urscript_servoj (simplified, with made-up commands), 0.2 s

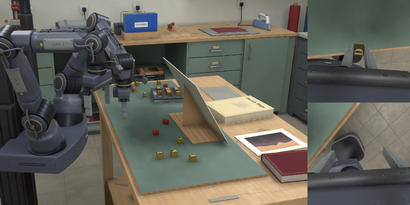R joints 1 -5 -4 90 -20 93 14, 341 -351 1093, -1 1 -100, -35 -94 0, 110. L joints -34 37 15 91 -24 71 67, 382 -66 951, 0 0 -100, 15 -99 0, 23. Torso joints 434. Base. Camera 636 -1589 1587, -8 93 -36, 100 9 0
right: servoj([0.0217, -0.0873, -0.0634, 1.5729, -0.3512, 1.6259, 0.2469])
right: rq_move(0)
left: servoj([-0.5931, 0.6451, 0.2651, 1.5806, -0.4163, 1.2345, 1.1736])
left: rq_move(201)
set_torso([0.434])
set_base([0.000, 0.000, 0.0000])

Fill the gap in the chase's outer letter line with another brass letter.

left: servoj([-0.4521, 0.5504, 0.2908, 1.6523, -0.4444, 1.2476, 0.8629])
left: rq_move(255)
set_base([0.000, 0.000, 0.0002])
